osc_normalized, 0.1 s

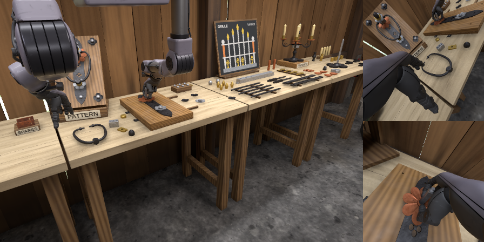R 447 -238 867, -3 23 -97, 99 -12 -6, 10, tips 16 28 109, 22 61 110, 5 45 63, -12 43 56, -28 40 51. L 160 220 974, 0 0 -100, -88 48 0, 96, tips 15 12 123, 26 -105 124, 5 -106 125, -16 -106 122, -40 -102 103. Base. Camera -742 254 1323, 77 -47 -43, -53 -85 -3

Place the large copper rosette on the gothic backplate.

[0.000, 0.000, 0.000, 0.000, 0.000, 0.000, 1.00, -0.018, -0.056, 0.019, 0.006, 0.044, 0.025, 0.000, 0.000, 0.000, 0.000, 0.000, 0.000, 0.000, 0.000, 0.000, 0.000, 0.000, 0.000, 0.000, 0.000, 0.000, -1.00, 0.000, 0.000, 0.000, 0.000, 0.000, 0.000, 0.000, 0.000, 0.000, 0.000, 0.000, 0.000, 0.000, 0.000, 0.000, 0.000, 0.000, 0.000]
